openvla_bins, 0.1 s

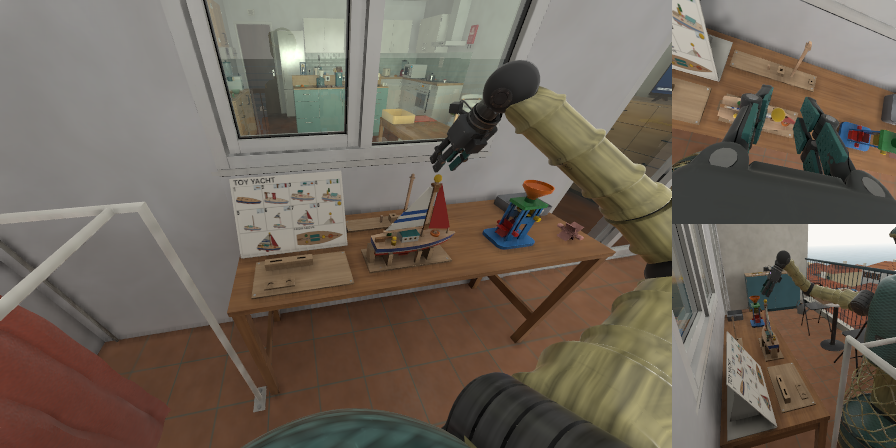R 314 -182 646, -9 35 93, 98 -12 14, 40. Camera 620, 0 -80 -60

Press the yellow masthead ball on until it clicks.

127 131 134 125 128 128 82
